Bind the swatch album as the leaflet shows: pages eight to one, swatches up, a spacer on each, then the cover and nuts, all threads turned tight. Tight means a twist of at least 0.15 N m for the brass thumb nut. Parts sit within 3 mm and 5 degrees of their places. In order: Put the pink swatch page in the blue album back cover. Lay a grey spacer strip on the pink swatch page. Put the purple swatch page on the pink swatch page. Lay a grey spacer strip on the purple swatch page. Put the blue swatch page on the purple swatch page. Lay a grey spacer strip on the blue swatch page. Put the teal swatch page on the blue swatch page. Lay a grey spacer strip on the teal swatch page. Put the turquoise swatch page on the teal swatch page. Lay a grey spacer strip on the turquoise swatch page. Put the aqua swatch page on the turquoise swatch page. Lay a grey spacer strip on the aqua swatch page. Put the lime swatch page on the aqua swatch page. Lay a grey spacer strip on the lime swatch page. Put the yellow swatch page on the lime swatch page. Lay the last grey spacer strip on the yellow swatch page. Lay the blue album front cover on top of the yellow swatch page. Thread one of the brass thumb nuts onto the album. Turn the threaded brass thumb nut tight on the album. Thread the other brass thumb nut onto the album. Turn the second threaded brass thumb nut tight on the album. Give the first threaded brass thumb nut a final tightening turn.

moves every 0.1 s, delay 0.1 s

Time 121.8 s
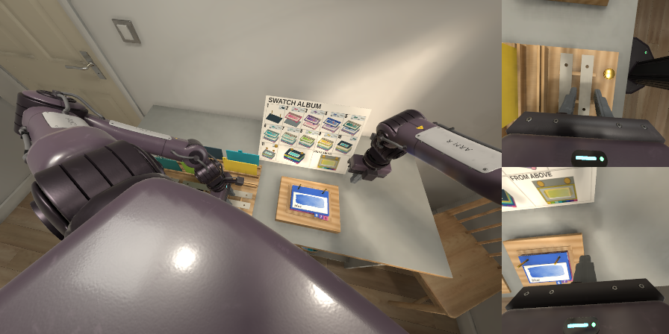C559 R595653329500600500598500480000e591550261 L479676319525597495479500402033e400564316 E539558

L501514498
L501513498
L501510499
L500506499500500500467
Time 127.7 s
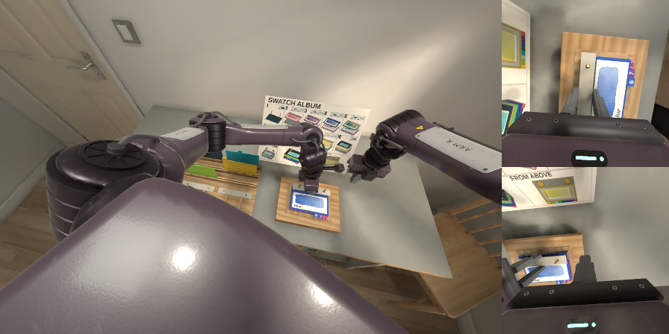C559 R594653329500600500598500480000e590550261 L560672329525597494480500402026e469592331 E539558

hold
L499500499
hold
hold
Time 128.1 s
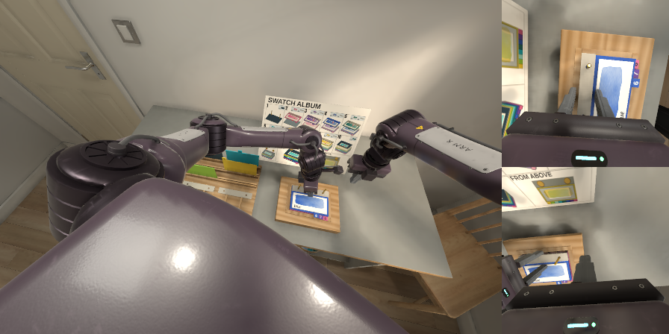C559 R594653329500600500598500480000e590550261 L561674329525597495480500402034e470592331 E539558

hold
hold
L499487499
L498473499
L491464500500500500497
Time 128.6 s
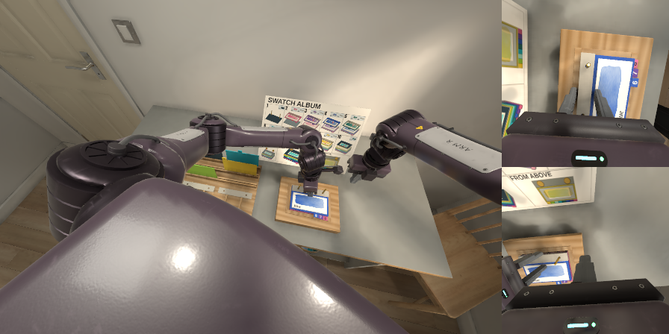C559 R594653329500600500598500480000e590550261 L560672328525597495480500402034e469592331 E539558

L479464500
L464473502e469484513
L451485502e456481513
L446491502499501500500e450484507
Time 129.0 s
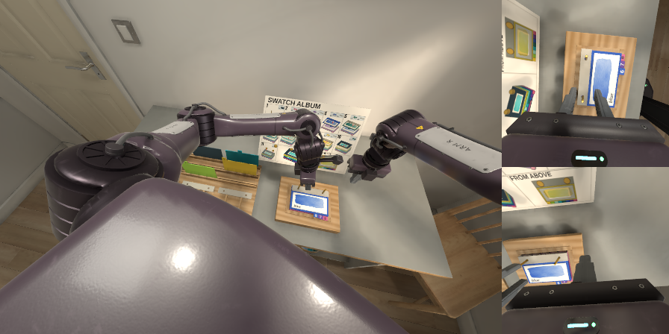C559 R594653329500600500598500480000e590550261 L551658329525597495480501402034e460586336 E539558

L446492503
L446492503
L446492502
L446493503
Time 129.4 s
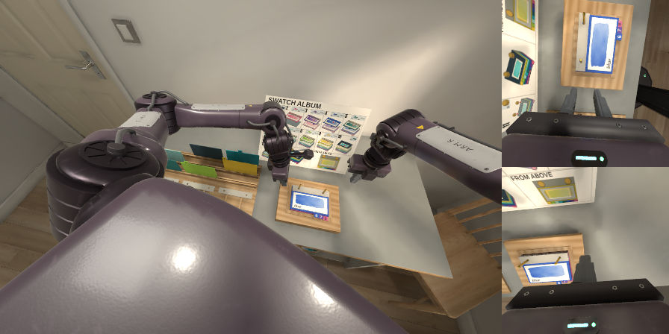C559 R594653329501600500598500480000e591550261 L528654331525597495480500402031e437579336 E539558

L447493504499500500500
L447494504
L446495505
L446497505
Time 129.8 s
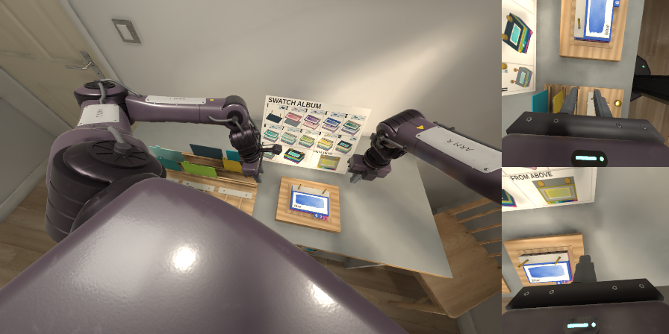C559 R595653329500600500598500480000e591550261 L502651333525597494480499402031e410563327 E539558

L447497506
L447498506
L446498507
L446498507
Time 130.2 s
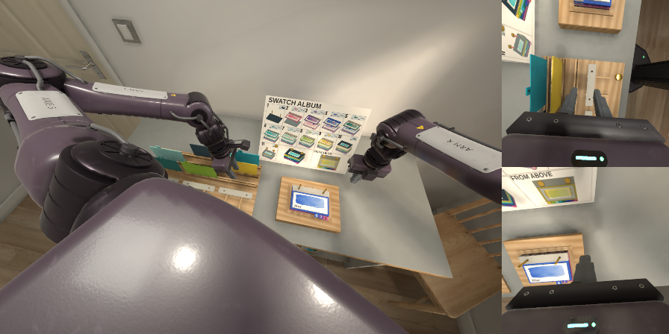C559 R595653329500600500598500480000e591550261 L478650336525597494480499402031e398544316 E539558

L446498507
L447498507
L446498507
L446498507
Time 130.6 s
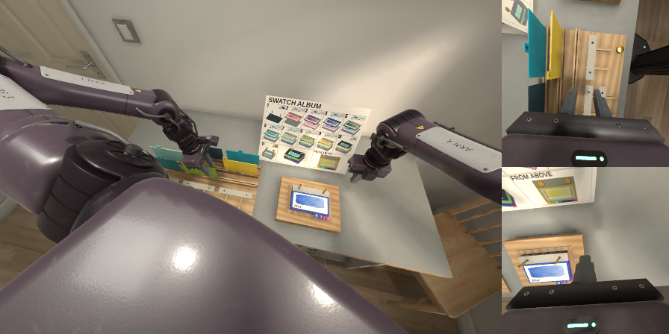C559 R595653329500600500598500480000e591550261 L457650339525597494480499402031e395533308 E539558

L446498507
L446498507
L447498507
L447498507e499497496
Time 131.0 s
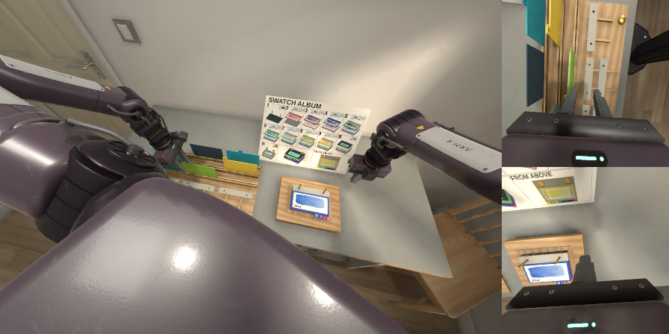C559 R595653329500600500598500480000e591550261 L433649343526596494480499402031e395523302 E539558

L447498507
L449498506
L453498505
L464498504
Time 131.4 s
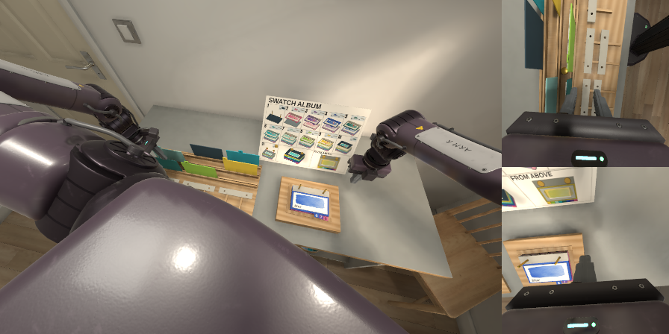C559 R595653329500600500598500480000e591550261 L410649346526596494479499402031e395522300 E539558

L475499502
L487499500
hold
L500499499500500501500
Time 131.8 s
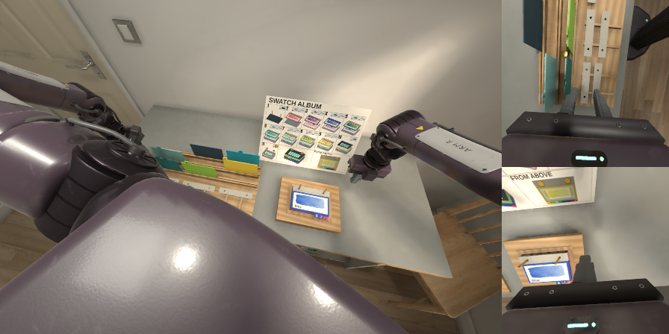C559 R595653329500600500598500480000e591550261 L399649348526596494480499402031e395522301 E539558

hold
hold
L503503509
L505507519500499500500
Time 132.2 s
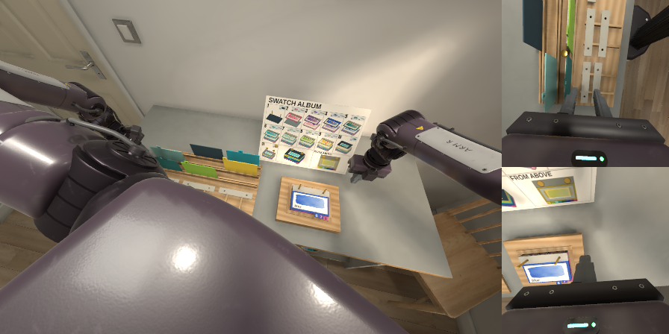C559 R595653329500600500598500480000e591550261 L398649348525597493480499402031e395522301 E539558

L507512524
L507515524
L505519515
L502523505
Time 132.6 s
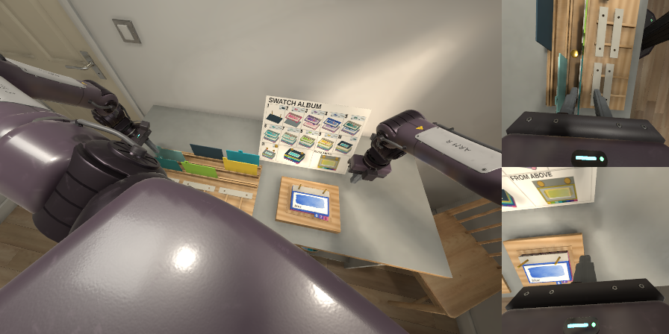C559 R595654329501600500598500480000e591550261 L401655359525597493480498402031e396533309 E539558

L500523500
L500520498501500500469
L500512498
L500504499
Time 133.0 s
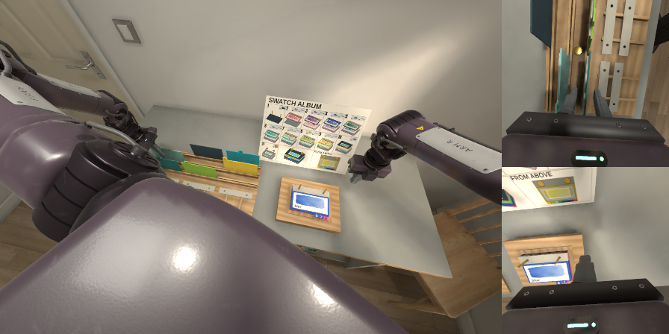C559 R595653329501600500598500480000e592550261 L401665360525597493480498402031e397539312 E539558

L500500499500500500500
hold
hold
hold
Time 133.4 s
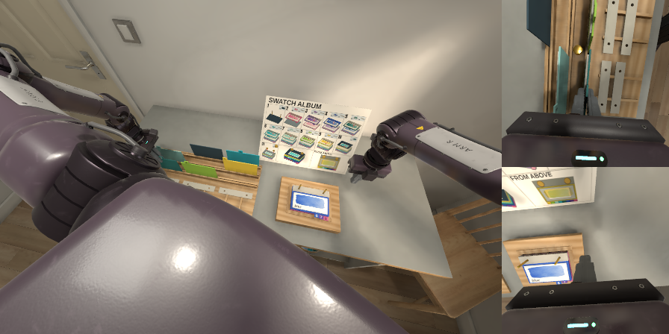C559 R595653329500600500598500480000e591550261 L401665360525597494480499402005e397539312 E539558

hold
hold
L501486497
L501472497500500500500
